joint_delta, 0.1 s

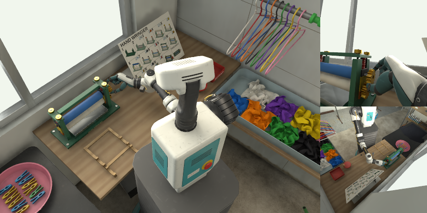R joints 34 1 62 91 -52 -55, 643 -1 114, 26 84 -47, 68 18 71, 25, tips 15 18 124, 15 72 125, 6 45 62, -10 43 56, -22 42 51. Torso joints 364. Base. Camera -380 344 1255, 52 -34 -78, -55 -83 0

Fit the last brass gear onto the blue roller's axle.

R490484516481507508485t502520496i503482496m500500500r500500500l501499501 B500500500
